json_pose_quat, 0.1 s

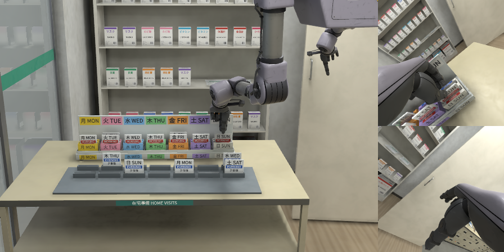R 768 -443 308, 25 -39 -89, 82 -40 41, 96, tips 15 -12 123, 26 105 124, 5 106 125, -16 106 122, -40 102 103. L 489 191 124, 9 -3 -100, -94 34 -9, 10, tips 15 -35 124, 22 -61 125, 5 -59 126, -12 -42 57, -28 -40 52. Base. Camera -1211 823 700, 92 -26 -30, -27 -96 0
{"right": {"position": [0.768, -0.443, 0.308], "rotation": [0.238, 0.837, 0.493, 0.010], "gripper": 0.096, "thumb": [0.015, -0.012, 0.123], "index": [0.026, 0.105, 0.124], "middle": [0.005, 0.106, 0.125], "ring": [-0.016, 0.106, 0.122], "little": [-0.040, 0.102, 0.103]}, "left": {"position": [0.489, 0.191, 0.124], "rotation": [0.026, -0.575, 0.817, -0.039], "gripper": 0.010, "thumb": [0.015, -0.035, 0.124], "index": [0.022, -0.061, 0.125], "middle": [0.005, -0.059, 0.126], "ring": [-0.012, -0.042, 0.057], "little": [-0.028, -0.040, 0.052]}, "base": [0.000, 0.000, 0.000]}

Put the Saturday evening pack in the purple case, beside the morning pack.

{"left": {"position": [0.489, 0.190, 0.134], "rotation": [0.025, -0.575, 0.817, -0.039], "gripper": 0.011, "index": [0.022, -0.060, 0.125], "ring": [-0.012, -0.040, 0.063], "little": [-0.027, -0.038, 0.057]}}
